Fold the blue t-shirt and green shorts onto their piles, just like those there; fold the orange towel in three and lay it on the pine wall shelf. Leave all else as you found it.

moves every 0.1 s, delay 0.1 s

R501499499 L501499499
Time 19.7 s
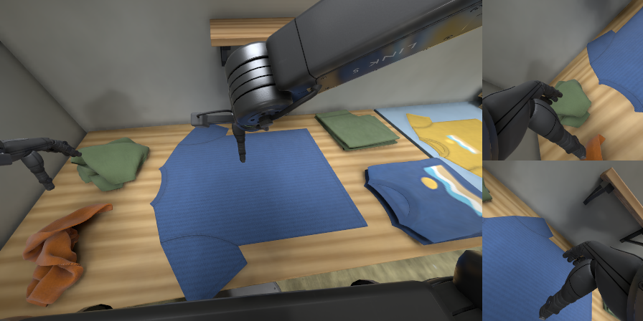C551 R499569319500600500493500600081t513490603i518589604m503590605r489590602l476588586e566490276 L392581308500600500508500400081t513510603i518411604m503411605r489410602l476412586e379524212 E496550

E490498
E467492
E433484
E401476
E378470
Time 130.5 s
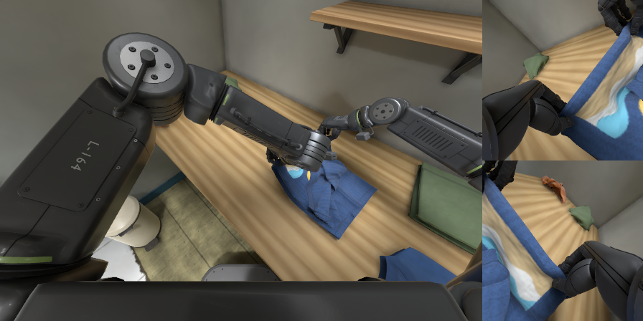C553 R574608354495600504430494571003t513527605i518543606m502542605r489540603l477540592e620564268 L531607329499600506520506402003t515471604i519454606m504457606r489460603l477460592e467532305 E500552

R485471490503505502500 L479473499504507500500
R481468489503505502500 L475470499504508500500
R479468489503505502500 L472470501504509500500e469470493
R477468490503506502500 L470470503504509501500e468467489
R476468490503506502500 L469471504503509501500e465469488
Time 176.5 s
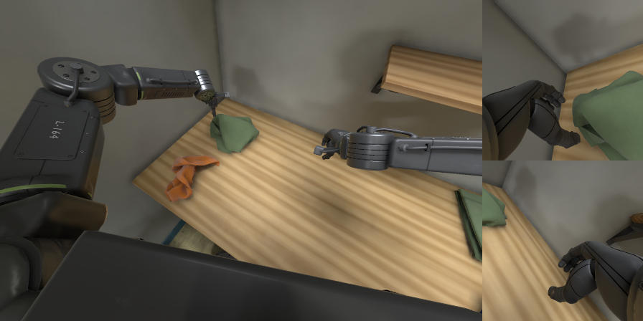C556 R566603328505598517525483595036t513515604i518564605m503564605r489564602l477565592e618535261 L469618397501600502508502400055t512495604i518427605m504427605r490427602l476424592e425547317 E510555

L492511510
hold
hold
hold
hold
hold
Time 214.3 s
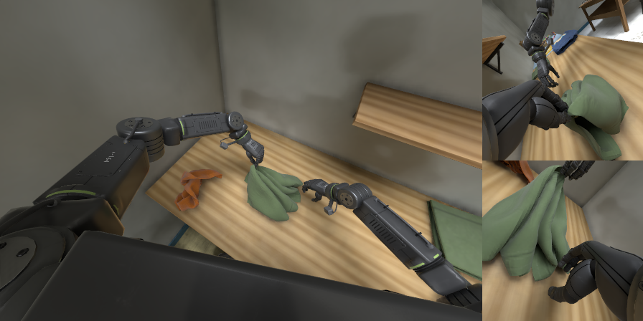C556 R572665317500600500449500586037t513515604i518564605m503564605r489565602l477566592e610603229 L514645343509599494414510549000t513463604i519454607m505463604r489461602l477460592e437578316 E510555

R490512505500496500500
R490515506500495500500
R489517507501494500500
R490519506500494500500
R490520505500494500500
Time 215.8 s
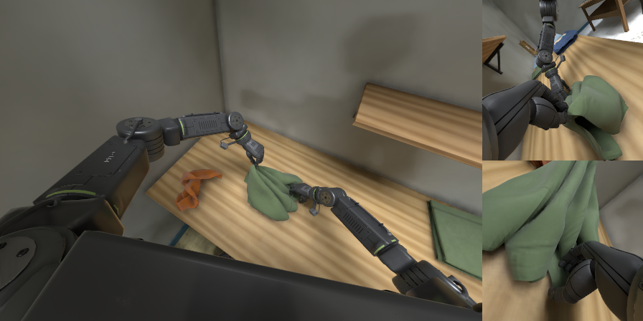C556 R565685322500600500438500578037t513514604i518564605m503564605r489564602l477566592e599612239 L514645343509599494414510549000t513463604i519453607m505463605r489461602l477460592e438578316 E510555

Rm501501501
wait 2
Rt500501500i500499500m500500501r500500501l500499500
Rt500505500i500495500m500496501r500495500l500495500
hold
Ri500496500m500496501r500495500l500495500
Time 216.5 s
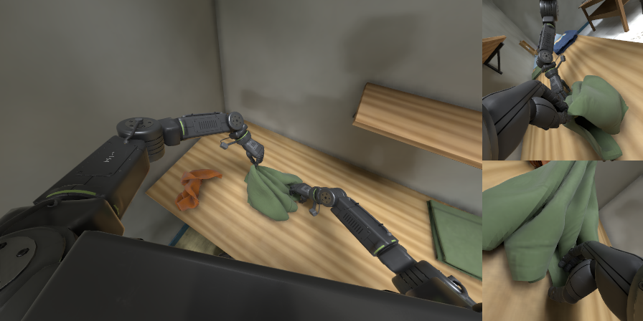C556 R565685322500600501438499578035t513515604i518563605m504563605r490563602l476565592e599612239 L514645343509599494414511549000t513463604i519453607m505463605r489461602l477460592e438578316 E510555

Rt500504500i500495500m500496500r500495500l500495500
Rm500496500r500495500l500495500
Rt500504500i500495500m500496500r500495500l500495500
Rt500504500i500495500m500496501r500495500l501495500
Rt500504500i500495500r500495500l501495500
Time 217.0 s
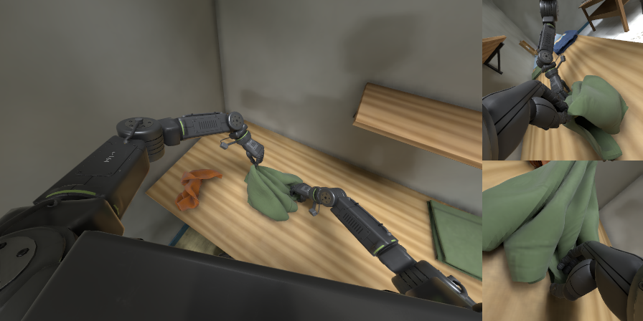C556 R565685322500600501438499578024t513521604i518557605m504558604r490555602l476557592e599612239 L514645343509599494414511549000t513463604i519453607m505463605r489461602l477460592e438578316 E510555

Rt500504500i500494500m500496501r500495500l500495500
Rt500504500i500494500m500496500r500495500l500495500
Rt500505500i500493499m500496500r500495500l500495500
Rt500505500i500492499m500496500r500495500l500495500
Rt500505500m500496501r500494500l500495500
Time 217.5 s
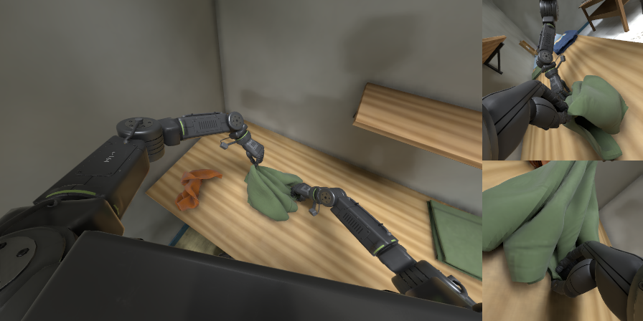C556 R565685322500600501438499578013t513526605i518551606m504552605r490548602l477549592e599612239 L514645343509599494414511549000t513463604i519453607m505463605r489461602l477460592e438578316 E510555

Rt500505500i500494500m500496501r500494500l500495500
Rt500506500i500493500m500496501r500494499l500494500
Rt500506499i500493498m499496500r500495499
Rt500507500i500492498m499495500
Rt500507499i499495499m500499500
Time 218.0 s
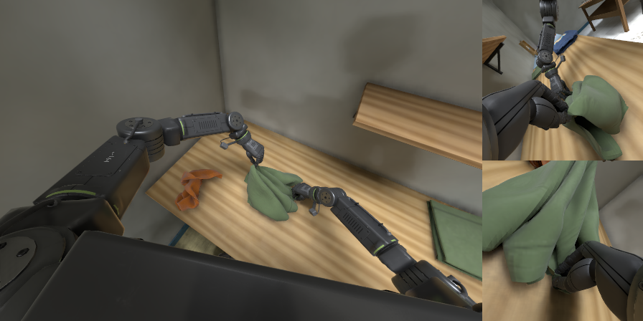C556 R565685322500600501438499578003t513530606i518544606m504547605r489540602l476541592e599612239 L514645343509599494414511549000t513463604i519453607m505463605r489461602l477460592e438578316 E510555

Rt501518494i498490496m500497499
Rt503528488i497484493m501493497
Rt504533484i497482491m501492496
R501502498
hold
hold
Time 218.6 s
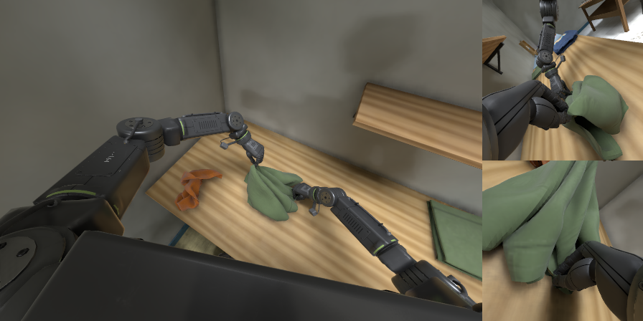C556 R565685322500600500438500578000t513532606i519542606m504546605r489539602l476540592e599612239 L514645343509599494414511549000t513463604i519453607m505463605r489461602l477460592e438578316 E510555

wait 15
R500501498 L496506501500499500500
R500500498 L493514503501497500500
R500498498 L489522505501496501500
R500497498 L487526507501495501500
R500495498 L485530508501495501500
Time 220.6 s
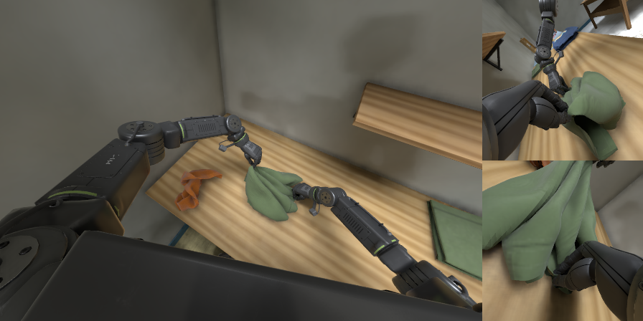C556 R565685322500600500438500578000t513532606i519542606m504546605r489539602l476540592e599612239 L512650345509600495412510547000t513463604i519453607m505463605r489461602l477460592e437580315 E510555

R500495499 L485532508501495501500
R500494499 L485532507501495502500
R500494499 L485531507501495502500e510514495
R500494499 L487528506501495502500e510512495
L488524505501496501500e510511495
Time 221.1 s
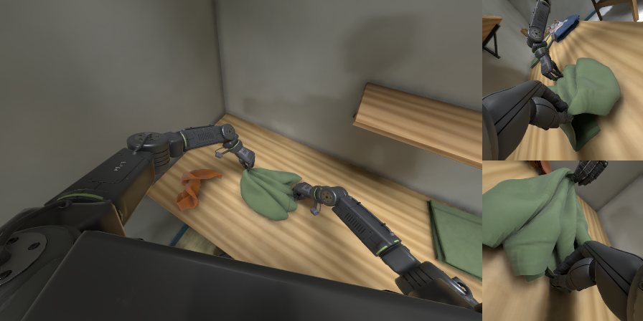C556 R565683321500600500438500578000t513532606i519542606m504546605r489539602l476540592e600611238 L506663348507600496409508540000t513463604i519453607m505463605r489461602l477460592e439587312 E510555

R499497499 L492515503
hold
hold
hold
L499499499500499500500
hold
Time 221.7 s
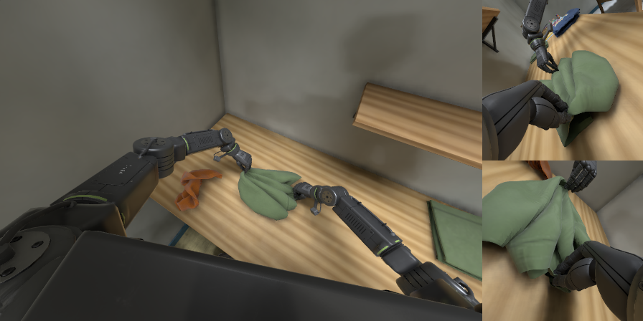C556 R565682321500600500438500578000t513532606i519542606m504546605r489539602l476540592e600611238 L503669350507600497408507538000t513463604i519453607m505463605r489461602l477460592e441590311 E510555

hold
hold
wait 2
Lt503475487m500507497
Lt502485493i498510496m499499499r499494501l498494501
Lt500507499i499494499m499481503r499485502l498483501
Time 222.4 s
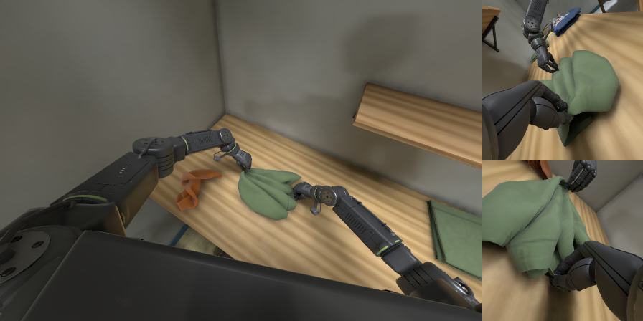C556 R565682321500600500438500578000t513532606i519542606m504546605r489539602l476540592e600611238 L503669350507600497407507537000t512462604i519453607m503464604r489461602l477460592e441590311 E510555

Lt500523501i499483499m499476502r499477501l499477500
Lt500528501i499482499m500475501r500480499l501480499
Li499485499m501484499r501487499
Lt500509499i500494499m501492499r501493499l502494499
Lt500502500i500499500
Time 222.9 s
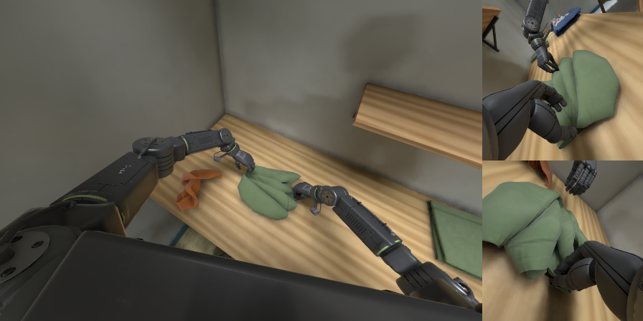C556 R565682321500600500438500578000t513532606i519542606m504546605r489539602l476540592e600611238 L503669350507600497407507537040t512487605i517434605m503435605r489436603l476434592e441590311 E510555

Lt500499500i500501500
hold
hold
Lm500501500
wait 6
R500499499 L499497499
R502498498 L498485500500497500500
R505497497500501500500 L497472501500493500500
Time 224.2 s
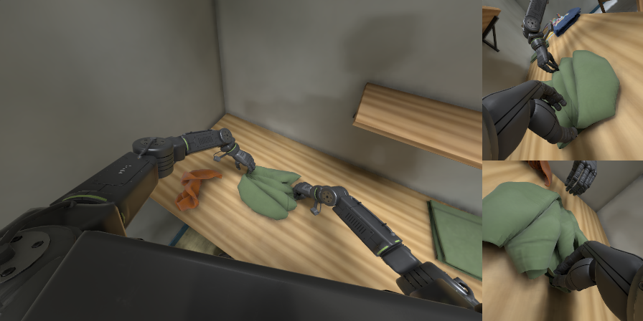C556 R565682321500600500438500578000t513532606i519542606m504546605r489539602l476540592e600611238 L503668350507600497407507537040t512487604i517434605m503435605r489434602l477432592e441590311 E510555

R507496497 L497463501500489500500
R509496496500502500500 L497461500500487500500e469474505
R510496496 L498467498500486500500
R511496496500502500500 L499475497500485500500
R512495497 L502483495500483500500
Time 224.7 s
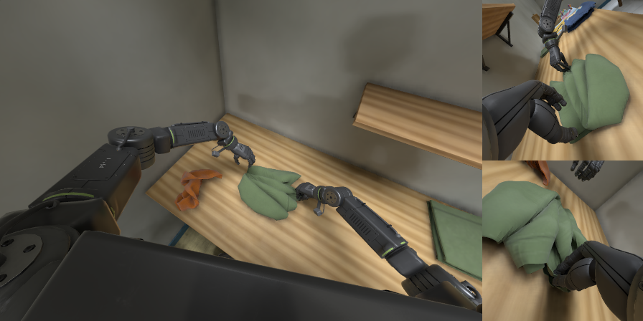C556 R568681320500600500439500579000t513532606i519542606m504546605r489539602l476540592e602610237 L502656350506600498403507523040t512487604i517434605m503435605r489434602l477432592e430581313 E510555

R512495497500502500500 L505487493500482500500
R513495497500502500500 L508489489500481500500
R513495496500502500500 L511489485500480499500e494474506
R514495496500502500500 L514490482500479499500e502464510
R514495496500502500500 L515491479500479500500e513461513
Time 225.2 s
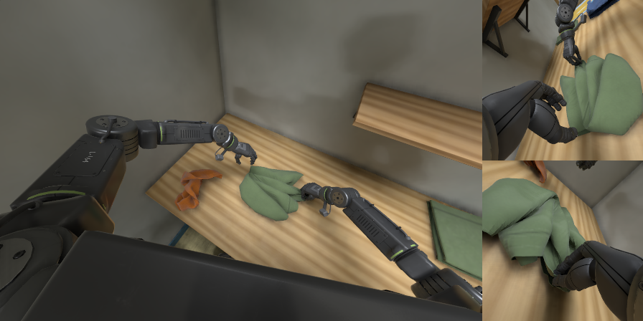C556 R573680319500600500441500581000t513532606i519542606m504546605r489539602l476540592e605608235 L505650348506600500400506497040t512487604i517434605m503435605r489434602l477432592e423573313 E510555

R514496497500503499500 L516492477499480500500e514469510
R514496497 L518493475499482499500e506493503
R513496498500503500500 L518495475499482499500
R513496498500503500500 L519496476500480499500
R514496498500503500500 L519496478501477499500
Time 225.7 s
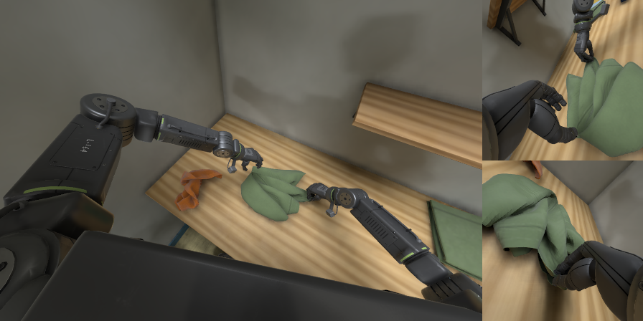C556 R579678318500600500444500583000t513532606i519542606m504546605r489539602l476540592e607606233 L512647338506600501405506470040t512487604i517434605m503435605r489434602l477432592e425565316 E510555

R516496499500503500500 L519496479501476499500
R517495499500503500500 L519497479500476500500
R517495500500504500500 L519498480500476500500
R516496500500504500500 L518500480499477500500
R516497500500504500500 L518501480499477501500
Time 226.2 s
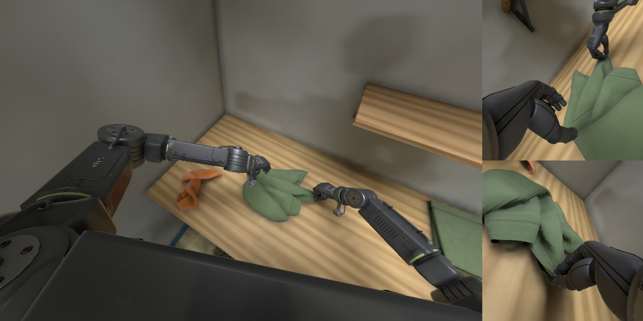C556 R586677318500600500448500586000t513532606i519542606m504546605r489539602l476540592e610603232 L520646330505600503420505440040t512487604i517434605m503435605r489434602l477432592e427582312 E510555

R515498499501503499500 L517502479499478501500e529518498
R515498499501503499500 L517502479499479501500e532514500
R514498498500503499500 L516502480499480501500e532513499
R514498498500503500500 L516503481499480501500e533515496
R513499498500503500500 L516504482499481501500e533514495
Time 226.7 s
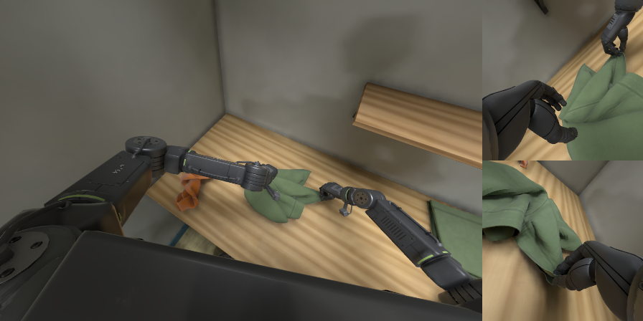C556 R592676318500600500452500588000t512532606i519542606m504546605r489539602l476540592e611602231 L527647322503600502443503418040t512487604i517434605m503435605r489434602l477432592e438590311 E510555

R512499498500503500500 L517504481499483501500e539496503
R511499498500503500500 L516505481498484501500e547469515
R511499498500503500500 L514505484499484501500e553452519
R510499498500503500500 L511505487499485501500e554450515
R510499498500503499500 L510505488499486501500e549461506
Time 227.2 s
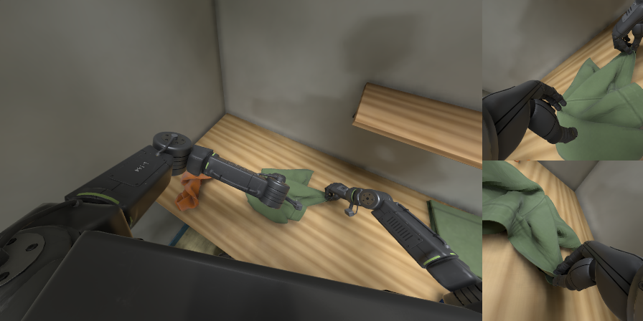C556 R598676318500600500456500590000t512532606i519542606m504546605r489539602l476540592e612601231 L535649314501600500465501406040t512487604i517434605m503435605r489434602l477432592e455585313 E510555

R507499498 L507504490499488501500e539472501
R504499499 L504502493e524484499
R501499499
hold
hold
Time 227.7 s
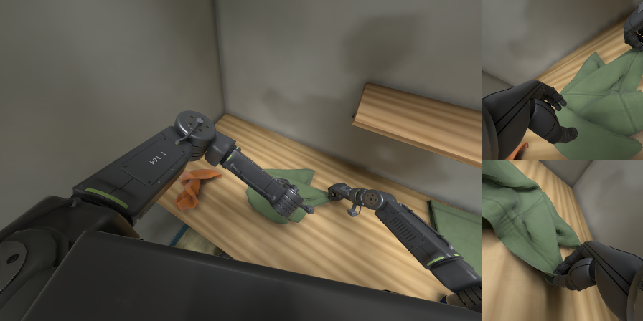C556 R600676318500600500459500591000t512532606i519542606m504546605r489539602l476540592e612600230 L537651311500600500480500402040t512487604i517434605m503435605r489434602l477432592e469574315 E510555

hold
hold
R499499499 L499499499
R498499500 L498499500
R496499502 L496499501 B499499499
R495499504 L495499503 B498497498
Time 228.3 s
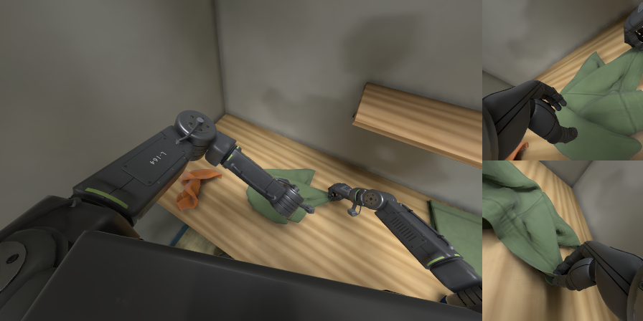C556 R600676318500600500459500591000t512532606i519542606m504546605r489539602l476540592e612600230 L537651311500600499480499402040t512487604i517434605m503435605r489434602l477432592e469574315 E510555

R493499506 L493499504501499500500 B497496497
R492499507500499501500 L492499505 B496495496
R489499510 L489500507 B495494495
R487498512500498500500 L487500509500499500500 B494493495
R485499514 L485500511500498500500 B493492494
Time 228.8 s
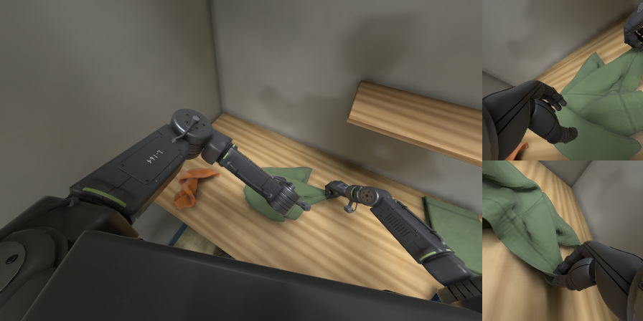C556 R597676321500600500458500591000t512532606i519542606m504546605r489539602l476540592e610602233 L534651313500600500480500402040t512487604i517434605m503435605r489434602l477432592e467573316 E510555

R483499516 L484499513 B492491493
R482499517500498500500 L483499513500498500500 B492490492
R481498518 L482499514500498500500e484492505 B491489492
R480499519501498500500 L480499515500498500500 B491489491
R478499520501498500500 L479499516500497500500 B490488491
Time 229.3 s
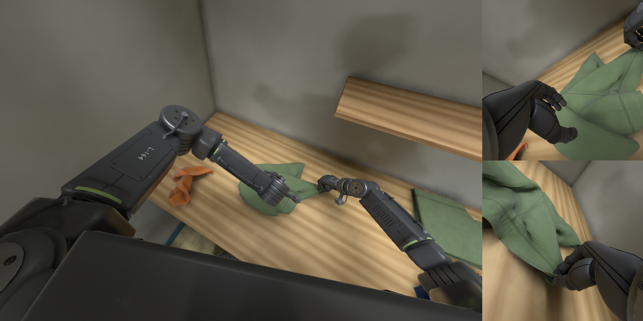C556 R591676328500600499456500590000t512532606i519542606m504546605r489539602l476540592e607605240 L528651319500600500483500401040t512487604i517434605m503435605r489434602l477432592e460572318 E510555

R477499521500497500500 L477499516 B490488491
R476498522 L476500516500497500500 B489487491
R475498523500497499500 L476500517 B489487490
R474499523 L476500517500497500500e480494502 B489487489
R474499523501497500500 L476499517e479492502 B489487489
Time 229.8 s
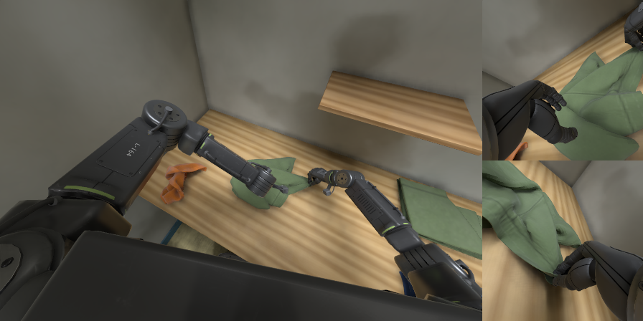C556 R581676338500600499452501588000t512532606i519542606m504546605r489539602l476540592e601608248 L519651326500600500487500401040t512487604i517434605m503435605r489434602l477432592e451570319 E510555

R474499523 L475499518500497500500e479491502 B489487490
R474499522500498500500 L474499517500497500500 B489487490
R474499522500498500500 L475499516 B490487490
R475498521500497500500 L476499515500498500500 B490488490
R475498521 L477500515500498500500 B490488491
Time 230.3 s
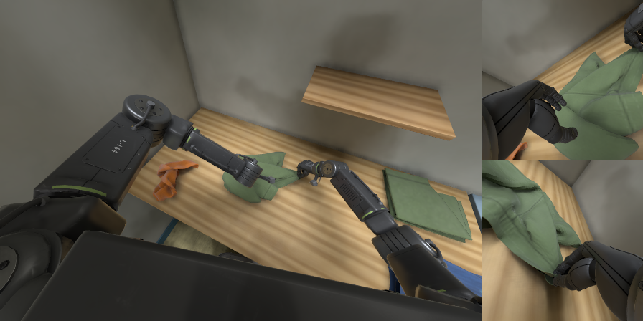C556 R571676348500600500449500586000t512532606i519542606m504546605r489539602l476540592e593609258 L509651334500600500490500400040t512487604i517434605m503435605r489434602l477432592e443567320 E510555

R476498519500498499500 L477500515500497500500 B490488491
R476498518501498499500 L478499513e485494499 B491489491
R479498517501498500500 L479499512501498500500 B491490492
R480499515501498500500 L481499512501498500500 B492491493
R481499514500498500500 L482499511500498500500 B493491493
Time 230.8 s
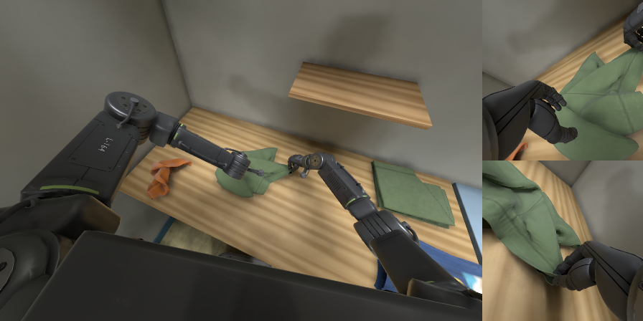C556 R561675356500600500446500584000t512532606i519542606m504546605r489539602l476540592e585609267 L500651340500600500493500400040t512487604i517434605m503435605r489434602l477432592e435565319 E510555

R483499512 L484499510500498500500 B494492494
R485499511500499500500 L486500508 B494493495
R487499509500499500500 L488500506 B495494495
R489499507 L489499504500499500500 B496495496
R491499505500499500500 L492499503 B497496497
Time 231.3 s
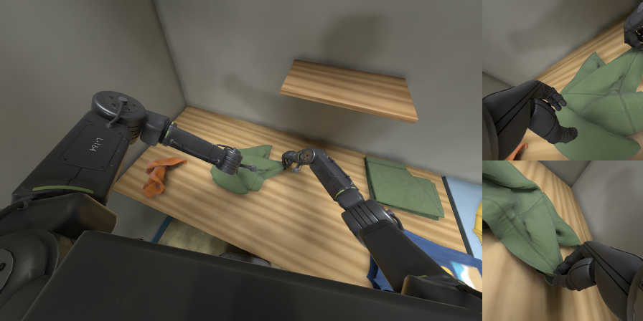C556 R555675361500600500445500583000t512532606i519542606m504546605r489539602l476540592e579607273 L494650344500600500495500400040t512487604i517434605m503435605r489434602l477432592e430564318 E510555

R494499503 L494500503500499500500
B499499499
hold
hold
hold
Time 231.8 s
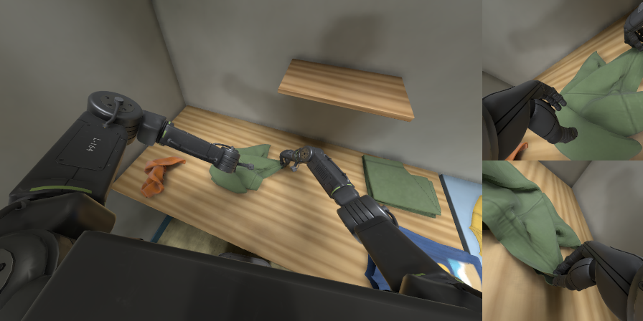C556 R553676362500600500444500583000t512532606i519542606m504546605r489539602l476540592e576606275 L492651345500600500496500400040t512487604i517434605m503435605r489434602l477432592e429563317 E510555

hold
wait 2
L508502492
L516505484500501500500
L524509477
L528513475
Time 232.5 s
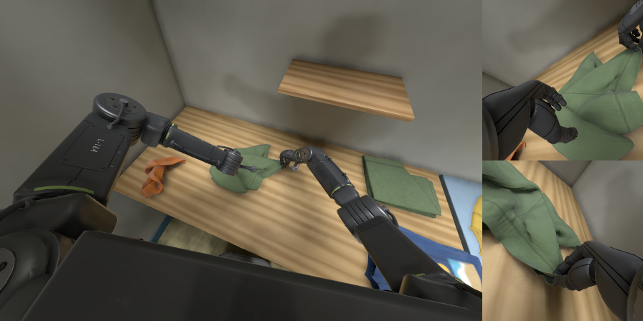C556 R553675362500600500444500583000t512532606i519542606m504546605r489538602l476540592e577606275 L495652342500600500496500400040t512487604i517434605m503435605r489434602l477432592e431565317 E510555

L530518475500502500500e531519501
L530521477e533520500
L528524480e532521498
L525526483501501500500
L521527488
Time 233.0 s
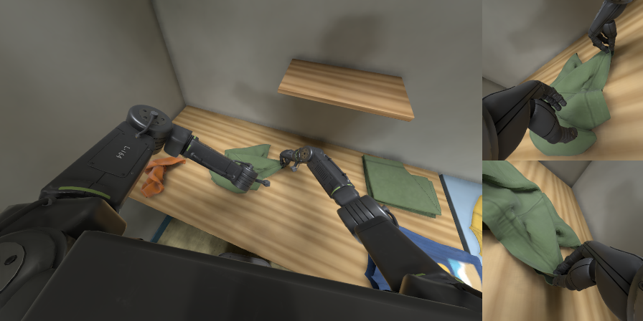C556 R553675362500600500444500583000t512532606i519542606m504546605r489538602l476540592e576606275 L507660333500600500494500400040t512487604i517434605m503435605r489434602l477432592e442572318 E510555

L517525492
L510518495
L505509497
hold
hold
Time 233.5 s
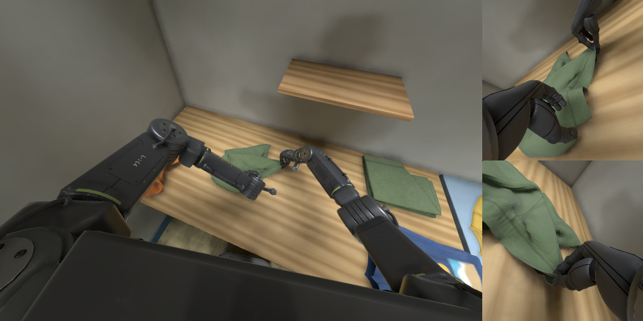C556 R553675362500600500444500583000t512532606i519542606m504546605r489538602l476540592e576606275 L513668330500600500494500400040t512487604i517434605m503435605r489434602l477432592e450580315 E510555

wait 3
L500499499
hold
hold
L500499500
hold
L502501501t500499500i500501500m500501500r500501500l500501500
L505506504e502510496
L507511506e503516493
L509516508e505519491
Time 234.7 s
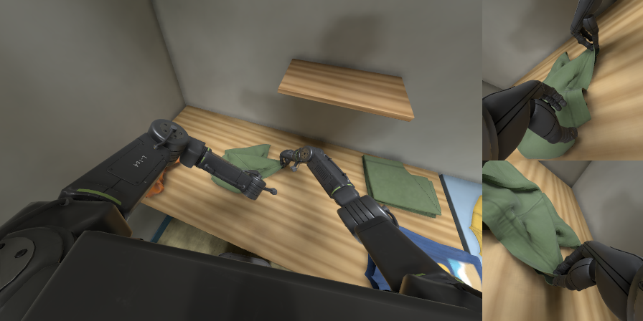C556 R553675362500600500444500583000t512532606i519542606m504546605r489538602l476540592e576606275 L514669331500600500494500400039t512486604i517435605m503435605r489434602l477433592e451581315 E510555

L508519508e505522489
L506522506e505523488
L503524504
L501524503
L501523502
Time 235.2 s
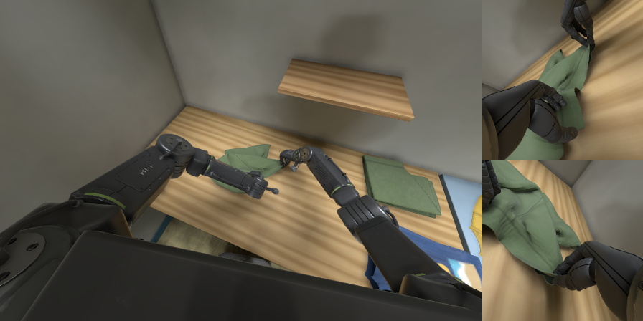C556 R553675362500600500444500583000t512532606i519542606m504546605r489538602l476540592e576606275 L517677334500600500494500400038t512486604i517435605m503436605r489435602l477433592e453590311 E510555

L500521501e504518488
L500517500e502517488
L499510500
hold
Lm500499501
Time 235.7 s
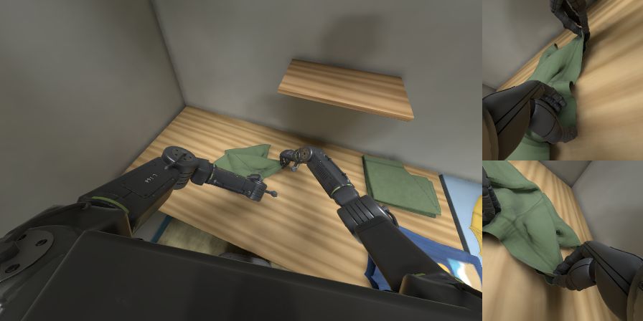C556 R553676362500600500444500583000t512532606i519542606m504546605r489538602l476540592e576606275 L517685336500600501494501400038t512486604i517436605m503436605r489435602l477433592e454597307 E510555

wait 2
Lm500498501
Lt500496500i500504500m500503501r500505500l500505500
Lt500495500m500504501
Li500505500r500505500l500505500
Lt500496500i500505500m500504500r500506500l500505500
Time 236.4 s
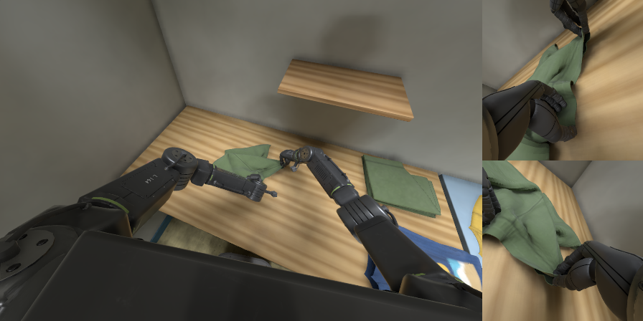C556 R553676363500600500444500583000t512532606i519542606m504546605r489538602l476540592e576606276 L517685336500600501494501400035t513485604i517437605m503437605r489437602l477436592e454597307 E510555

Lt500496500m500504500r500506500l500505500
Lt500496500i500505500m500504501r500506500l500505500
Lt500496500i500505500m500504501r500506500l500505500
Lt500495500i500505500m500504501r500506500l500505500
Li500505500m500504501r500506499l500505500
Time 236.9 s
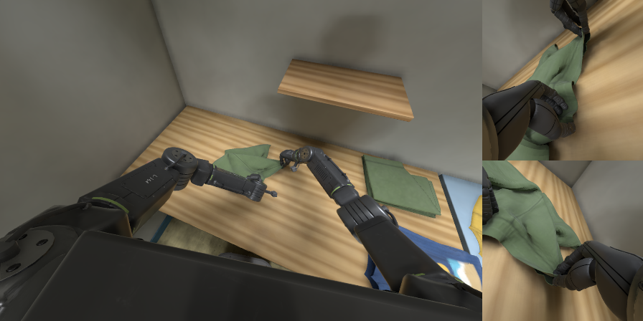C556 R553676363500600500444500583000t512532606i519542606m504546605r489538602l476540592e576606275 L517685336500600501494501400022t513479605i517444605m503444605r489446603l477444592e454597306 E510555

Lt500495500i500505500m500504501r500507499l500505500
Lt500495500i500505500m500504501r500506500l500505500
Lt500495500i500506500m500504501r500505500l500505500
Lt500494500i500506500m500504501r500506500l500505500
Lt500494500i500506500m500505501r500506499l500505500
